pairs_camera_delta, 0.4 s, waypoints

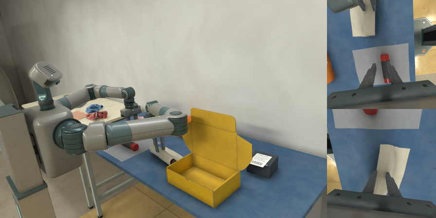R -19 239 1497, 16 96 22, 83 -25 50, 32. L -192 147 1634, 11 95 31, -74 28 -61, 39. Base. Camera 751, -11 -95 -31

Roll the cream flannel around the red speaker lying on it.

R: position x=+29 y=-6 z=+18 rotation rx=-0.1 ry=-0.1 rz=+0.0 | L: position x=+0 y=+0 z=+0 | base forward=+0 left=+0 turn_left=+0.0
